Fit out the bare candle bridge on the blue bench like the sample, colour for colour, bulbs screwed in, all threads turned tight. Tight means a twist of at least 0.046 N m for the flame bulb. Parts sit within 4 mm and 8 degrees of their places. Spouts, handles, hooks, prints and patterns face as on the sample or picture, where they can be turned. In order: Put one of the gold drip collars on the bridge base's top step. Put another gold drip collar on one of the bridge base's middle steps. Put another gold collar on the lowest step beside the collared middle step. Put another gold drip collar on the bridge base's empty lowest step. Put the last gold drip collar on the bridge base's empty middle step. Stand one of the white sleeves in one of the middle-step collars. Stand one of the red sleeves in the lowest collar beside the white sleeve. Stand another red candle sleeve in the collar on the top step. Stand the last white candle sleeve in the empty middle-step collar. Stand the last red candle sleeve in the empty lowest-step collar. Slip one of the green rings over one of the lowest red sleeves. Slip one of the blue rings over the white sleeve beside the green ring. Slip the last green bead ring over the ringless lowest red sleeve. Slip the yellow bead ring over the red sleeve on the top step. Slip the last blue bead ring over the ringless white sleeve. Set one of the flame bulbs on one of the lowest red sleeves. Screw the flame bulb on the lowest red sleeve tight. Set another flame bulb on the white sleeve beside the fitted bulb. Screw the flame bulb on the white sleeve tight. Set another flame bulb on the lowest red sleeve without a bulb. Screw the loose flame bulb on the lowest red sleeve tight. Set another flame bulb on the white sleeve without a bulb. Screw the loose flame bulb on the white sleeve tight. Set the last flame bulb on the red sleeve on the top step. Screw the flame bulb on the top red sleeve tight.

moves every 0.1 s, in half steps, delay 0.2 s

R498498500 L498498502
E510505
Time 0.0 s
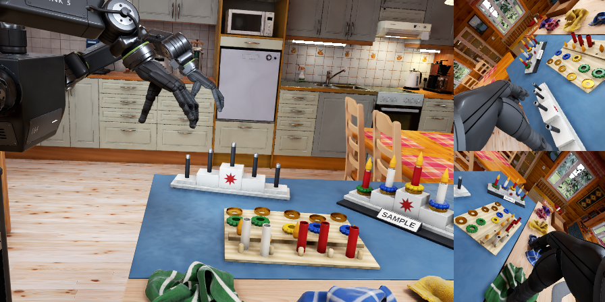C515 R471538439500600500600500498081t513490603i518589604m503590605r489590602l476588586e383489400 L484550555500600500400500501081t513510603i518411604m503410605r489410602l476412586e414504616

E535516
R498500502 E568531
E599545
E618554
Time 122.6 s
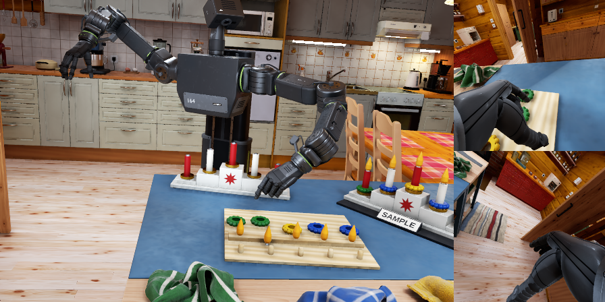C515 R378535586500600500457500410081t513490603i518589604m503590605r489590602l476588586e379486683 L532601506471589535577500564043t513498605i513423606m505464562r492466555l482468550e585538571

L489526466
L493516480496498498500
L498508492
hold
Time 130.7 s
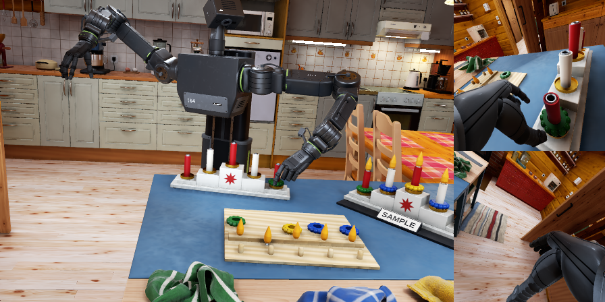C515 R378535586500600500457500410081t513490603i518589604m503590605r489590602l476588586e379486682 L551603543472592529569499572041t513497605i512424605m505463555r491465549l482467545e609532607

L542504368498462499500m500500504r500500503l500500502
L542508368498460499500m500501504
L541510367498460499500r500500502l500500501
L540510369498462499500r500500502l500500501
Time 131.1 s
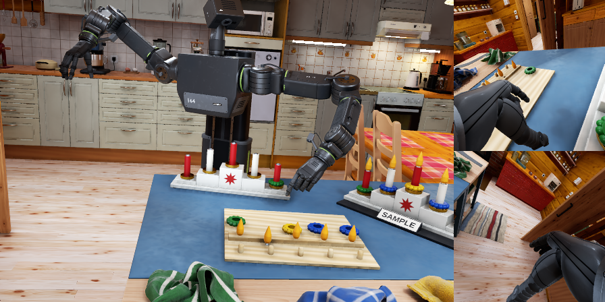C515 R378535586500600500457500410081t513490603i518589604m503590605r489590602l476588586e379486683 L557603522466591523555499584043t513498604i512423605m505463561r492466553l482467548e604534596

L538510377498468499500l500500501
L534512388496474498500l501500501
L528512406496480498500r500500501l501500501
L524512422496486498500
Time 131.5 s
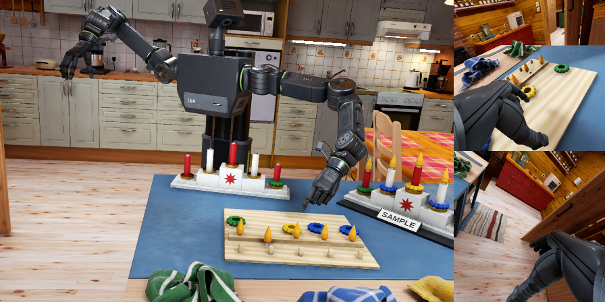C515 R378535586500600500457500410081t513490603i518589604m503590605r489590602l476588586e379486683 L563605502462591517539499592042t513498604i512423605m505464562r492466555l482467549e597537584

L518510442498490499500
L512512461498492499500
L505508478
hold
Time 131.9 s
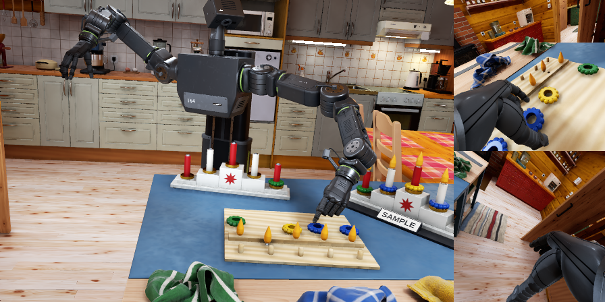C515 R378535586500600500457500410081t513490603i518589604m503590605r489590602l476588586e379486683 L566607491462591514533499594042t513498604i512423605m505464562r492466556l482467550e589541575

hold
hold
hold
hold
hold
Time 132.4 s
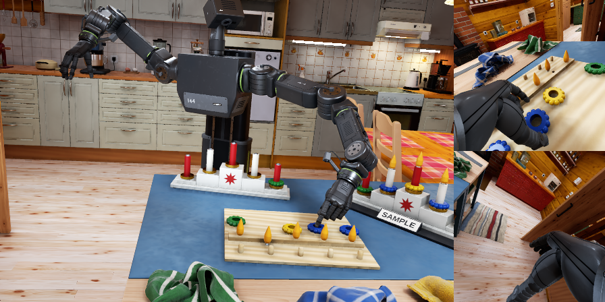C515 R378535586500600500457500410081t513490603i518589604m503590605r489590602l476588586e379486683 L567608490462591513532500595042t513498604i512423605m505464562r492466556l482467550e588542574

hold
L499496502
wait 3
L499514502
L499530502
L499540502
L500538504
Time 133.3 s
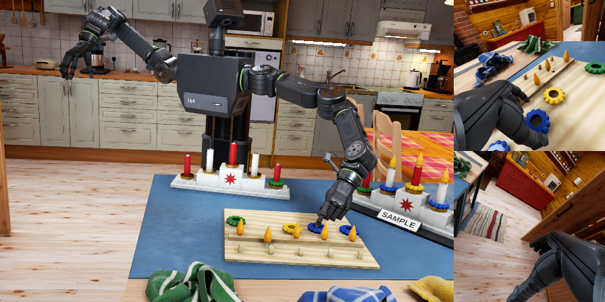C515 R378535586500600500457500410081t513490603i518589604m503590605r489590602l476588586e379486683 L567609489462591513532500595042t513498604i512423605m505464562r492466556l482467550e587543574

L500526504
hold
hold
hold
